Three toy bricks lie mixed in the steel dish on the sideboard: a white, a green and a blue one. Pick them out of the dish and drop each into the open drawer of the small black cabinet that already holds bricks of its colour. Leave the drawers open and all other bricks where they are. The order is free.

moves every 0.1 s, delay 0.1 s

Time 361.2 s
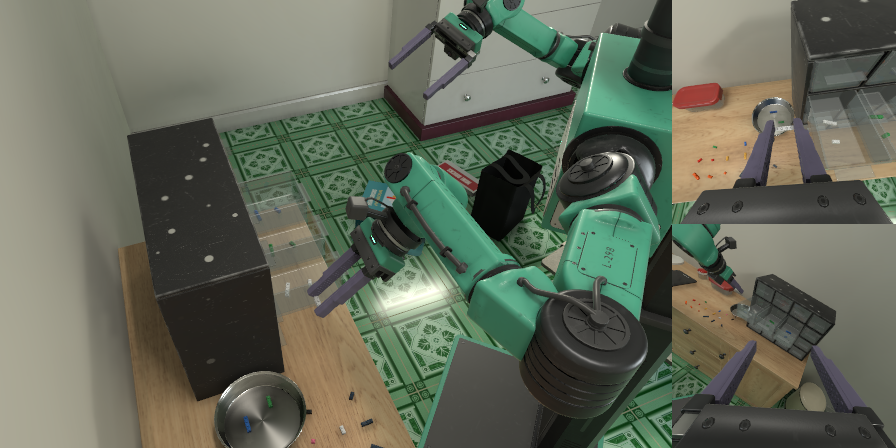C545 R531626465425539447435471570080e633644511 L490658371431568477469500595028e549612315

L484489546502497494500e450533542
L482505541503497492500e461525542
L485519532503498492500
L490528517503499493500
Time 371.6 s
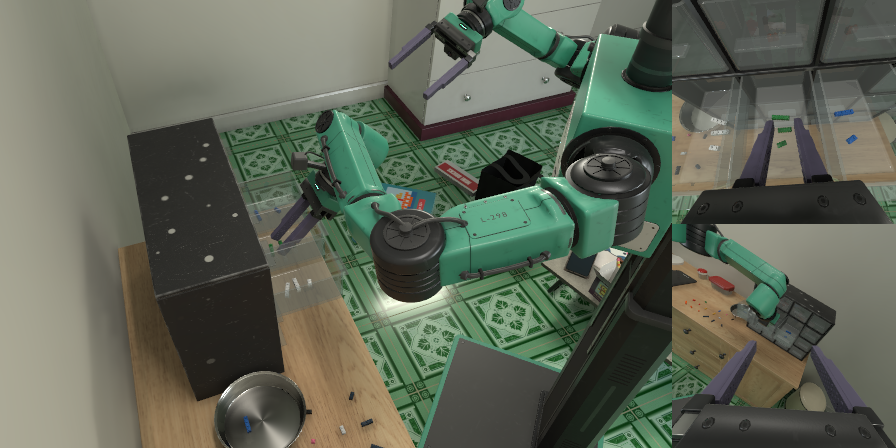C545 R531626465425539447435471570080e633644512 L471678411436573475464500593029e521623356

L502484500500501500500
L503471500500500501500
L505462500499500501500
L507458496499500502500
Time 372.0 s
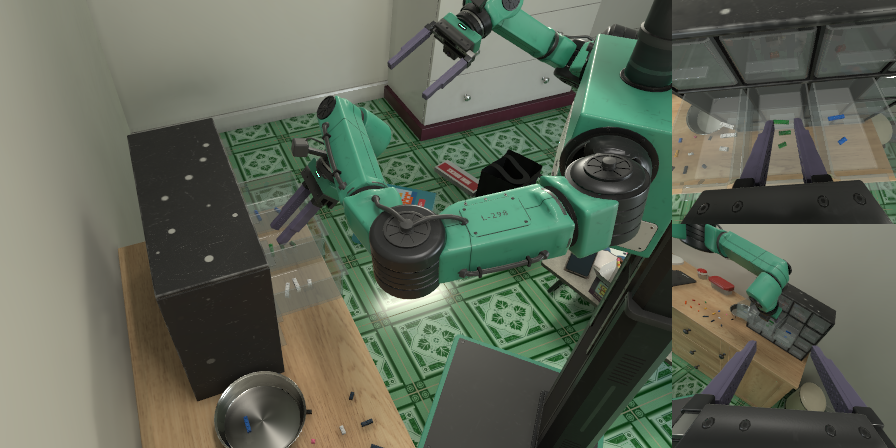C545 R531626465425539447435471570080e633644512 L472667412435572475464500593029e521619355

L509460490499500502500e500478490
L514473475499501502500e506479477
L518487460499501502500e513487462
L520497453499501502500
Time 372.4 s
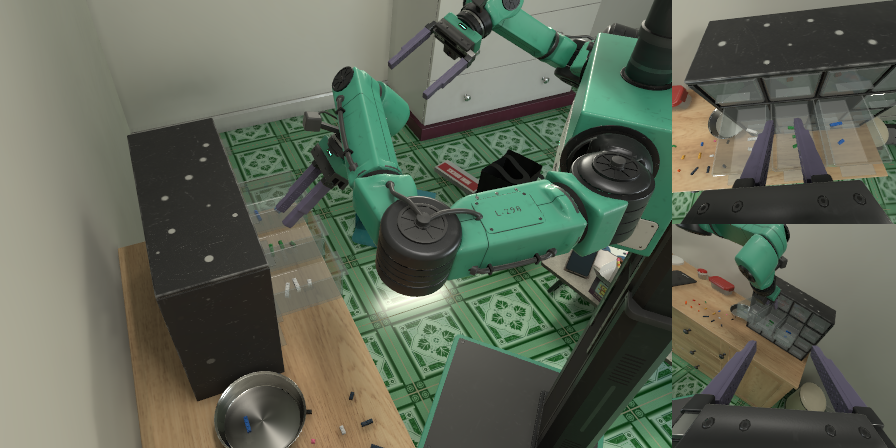C545 R531627466425539447435471570080e633644511 L478655402432569476466500594029e524611344

L521501451499501502507
L521503451499501502500
L519505452498502502500
L514511452498501502500
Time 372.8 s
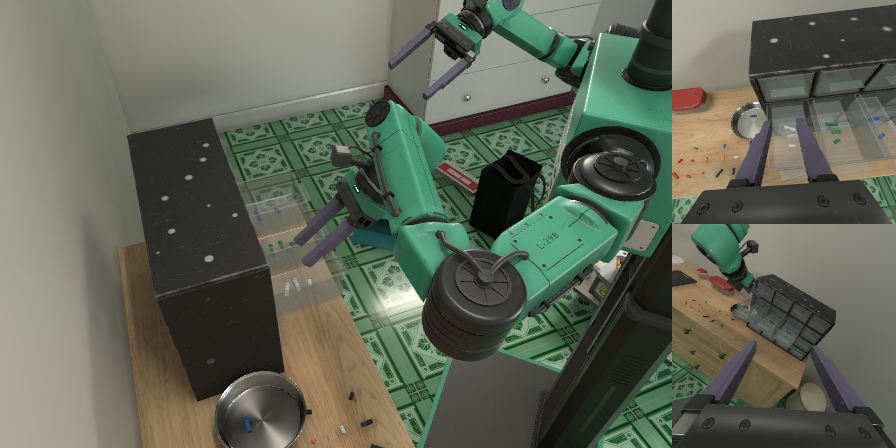C545 R531626465425539447435471570080e633644511 L486656381429566477469499595036e538611323

L508517452499500501500
L498524456
L490530462
L482534470500499500500
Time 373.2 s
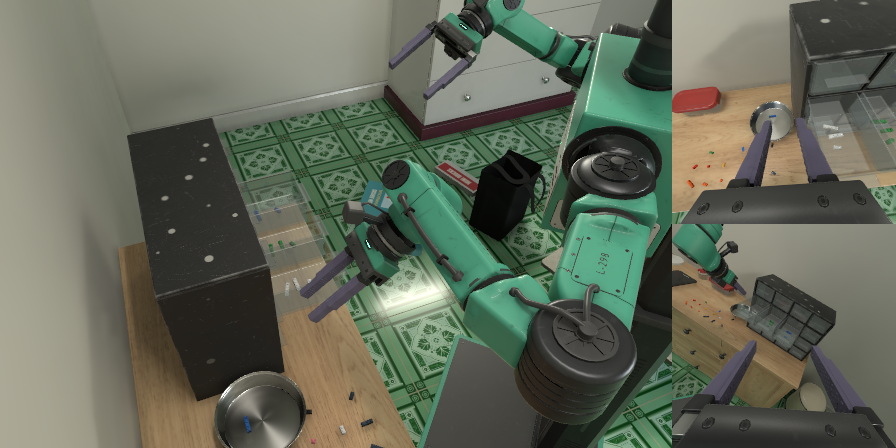C545 R531626465425539447435471570080e633644511 L485669360428565477469500595036e556611311

L476537476500498499500
L473539480500498499500
L472538482501498499500
L473537484501498500500
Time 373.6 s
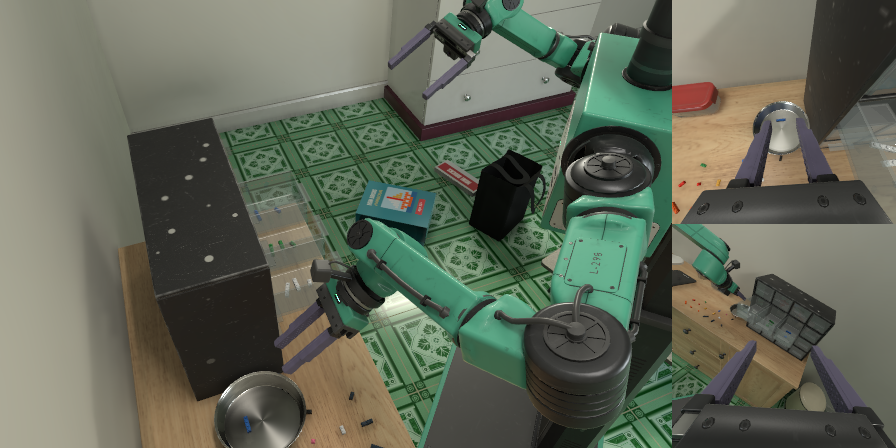C545 R531627465425539447435471570080e633644511 L474684352430567475466500594036e552613313

L476537485
L480535487500499499500
L483533490
L486532493
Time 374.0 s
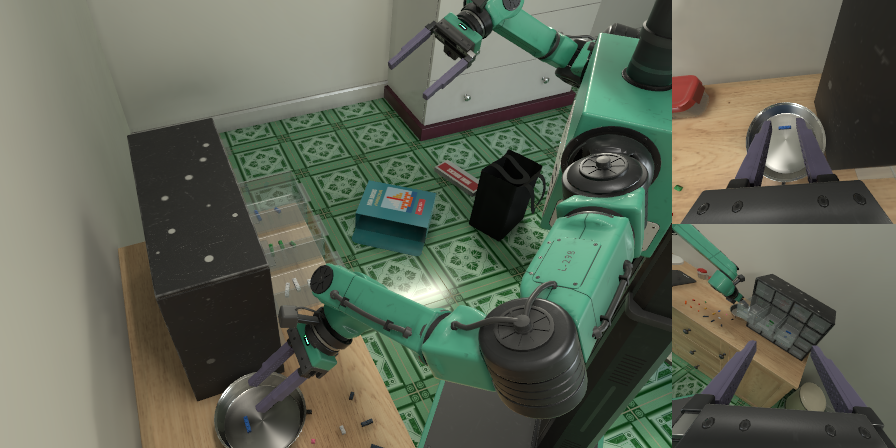C545 R531626465425539447435471570080e633644511 L464700346431567473464501593036e545617318

L489529495
L492522497e487507512
L494516498
L497507500
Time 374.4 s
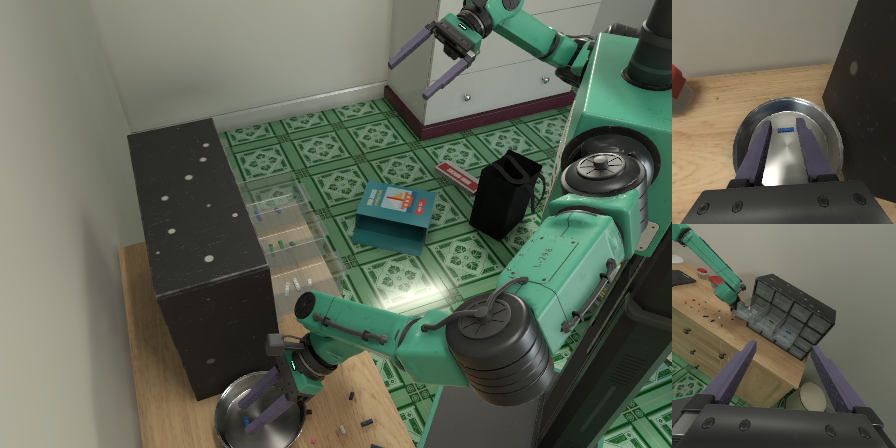C545 R531626465425539447435471570080e634644511 L460710344431567473464500593036e540621322

L501502500
hold
hold
L500503501
L499506501
